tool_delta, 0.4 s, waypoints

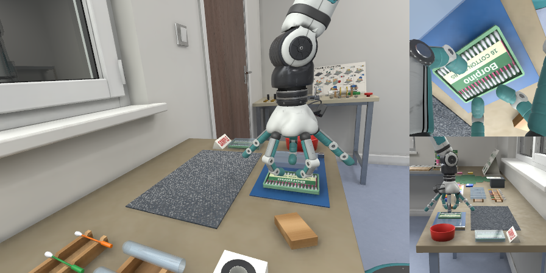R 174 212 439, 1 100 3, -43 3 -90, 50, tips 0 -33 135, 112 -36 130, 19 27 135, -19 27 135, -113 -36 129. Base. Camera 246, -3 25 97, 99 11 0

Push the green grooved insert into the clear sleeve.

R500508489526501501531t500484511i500500500m511515512r489515512l500500500 B500500500
